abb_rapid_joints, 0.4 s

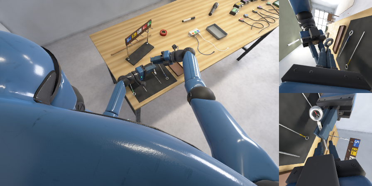R joints -19 47 33 59 -78 166, 613 165 108, -15 84 -52, -28 47 84, 24. L joints 11 -7 93 90 -46 0, 567 146 103, 82 -57 -4, -6 -1 -100, 6. Torso joints 671. Camera 85 25 772, 37 17 -91, 42 -91 0
T_ROB_R: MoveAbsJ [-18.9,47.2,33.4,59.5,-77.6,165.6], vmax, fine, tool0;
T_ROB_R: g_MoveTo 24.0;
T_ROB_L: MoveAbsJ [10.7,-6.7,93.3,89.9,-45.6,0.0], vmax, fine, tool0;
T_ROB_L: g_MoveTo 5.5;
Set_torso [671.4];

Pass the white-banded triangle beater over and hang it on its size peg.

T_ROB_R: MoveAbsJ [-18.1,45.9,36.8,59.1,-79.3,167.0], vmax, fine, tool0;
T_ROB_R: g_MoveTo 26.5;
T_ROB_L: MoveAbsJ [10.7,-6.7,93.4,89.8,-45.6,0.0], vmax, fine, tool0;
T_ROB_L: g_MoveTo 0.2;
